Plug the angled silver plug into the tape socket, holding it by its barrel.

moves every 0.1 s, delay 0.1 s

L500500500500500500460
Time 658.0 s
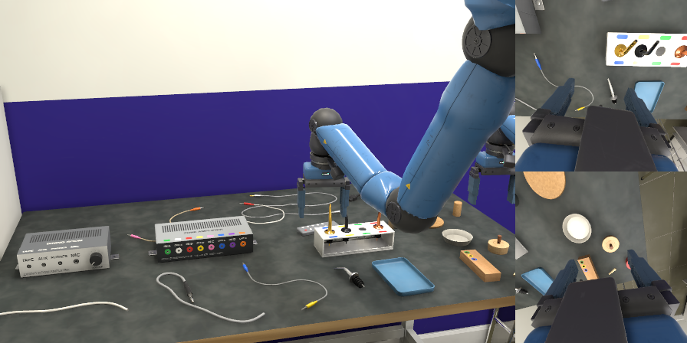C520 R653639576500600500600500506094e683599505 L540639555500600500600500506094e576604488

L501498502503495501460
R500499500501500501500 L502495506507487502460
R500498500502500501500 L503493509508479503500
R500497500503500501500 L504492512508473502500
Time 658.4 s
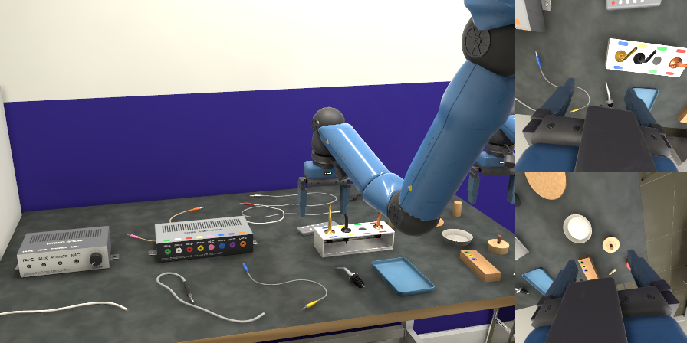C520 R653638577499600501600501506094e683599504 L541637557497600506598501520087e576605487

R500496500503500501500 L504492514507469499460
R500495501503500501500 L504493514505467497500
R500495501502500501500 L504494515503467496500
R500495501502500501500 L503495515502467495500
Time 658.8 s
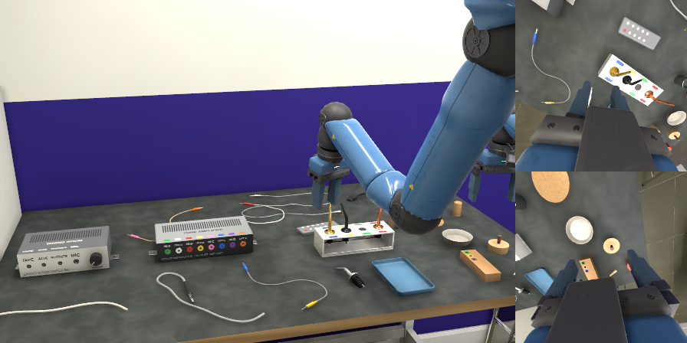C520 R653637577498600505600502506094e684600503 L543634563494599513578497563040e578605487

R500495500502500501500 L503497515501467495500
R500495500503500501500 L503497515500467495500
R500495500503500501500 L504497515500467495500
R499495500502500501500 L504498514500467495500
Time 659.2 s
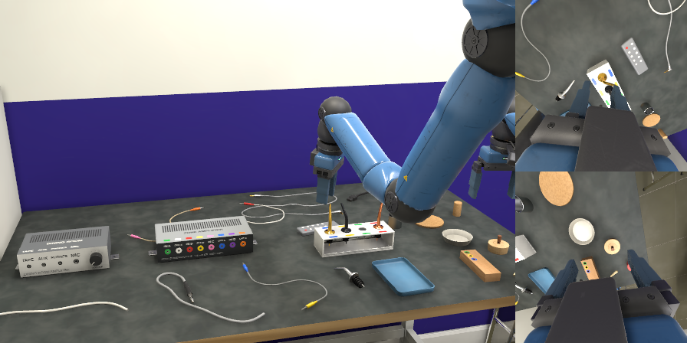C520 R653635577496600509600503506094e684601502 L544633570495599511537492593040e576602494

R499495501502500501500 L503498514499467496500
R500496501503500501500 L502499515498467496500
R500496501503500501500 L502499515497467496500
R500495501503500501500 L503499515497467496500
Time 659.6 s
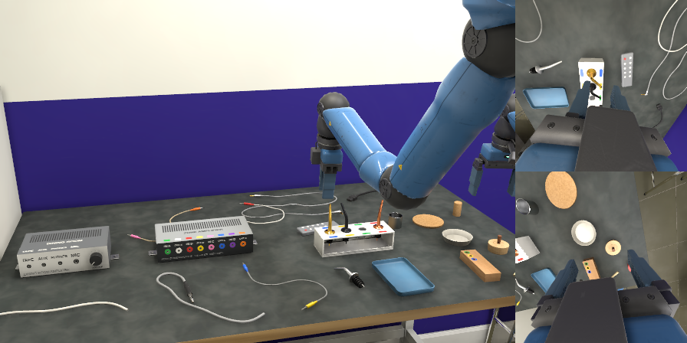C520 R653633577494599513600505506094e685602500 L545632577497600506487493599040e575597501

R500496500 L503499514497474497500
R500497500502500500500 L502500513496485498500
L501500509497494499500
hold
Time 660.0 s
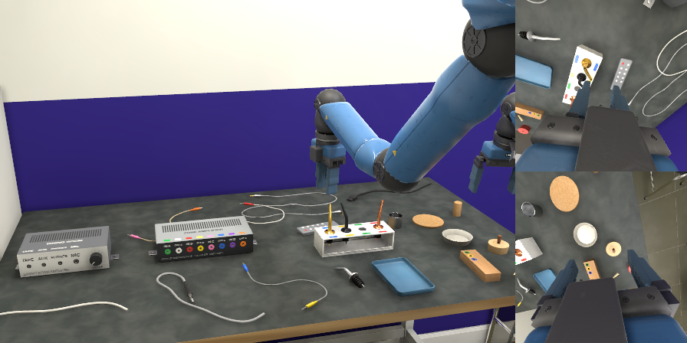C520 R653631578494598516600505506094e685602499 L546632583500600500455500589040e573591509

hold
L501499500501500500500
hold
hold
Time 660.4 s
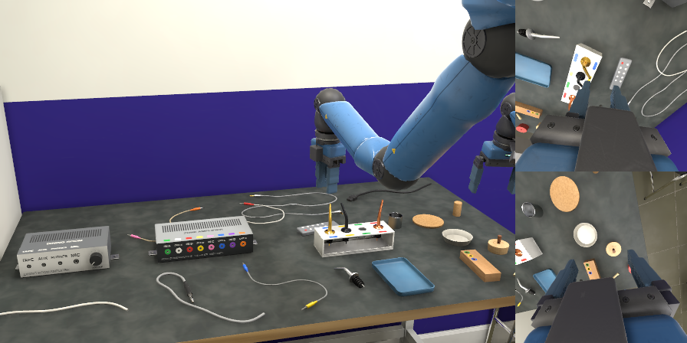C520 R653631578494598516600505506094e685602499 L546632583500600500455500589040e573590510

B504502497
B509505493
B515508488
B520511484
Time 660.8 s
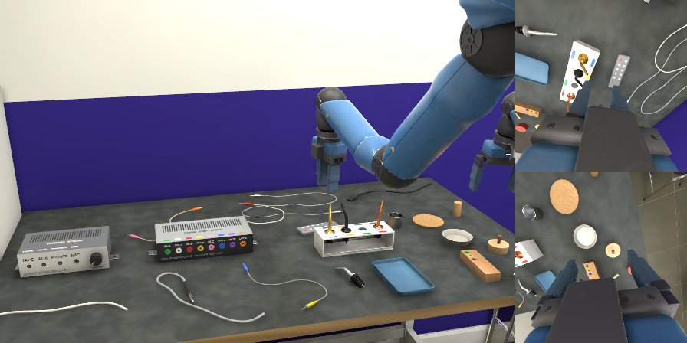C520 R654631579494598517600505505094e684602501 L547632587500600501456499590040e572591512

B525513481
L499501501 B528514479
B530515477
B531516476
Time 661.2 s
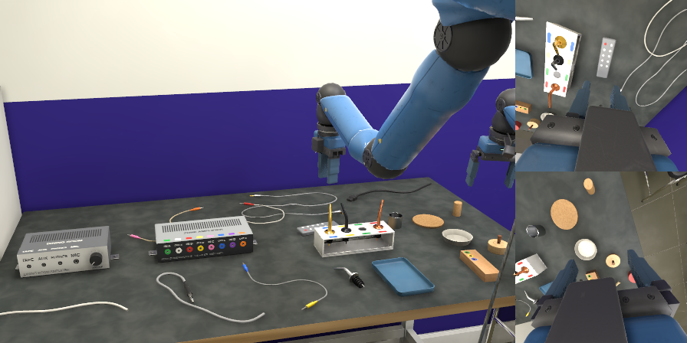C520 R656631591495598517600505499094e682602509 L549632604500600500462500592040e571591527

B530516476
L500500500 B528515477
B526513480
B522511483
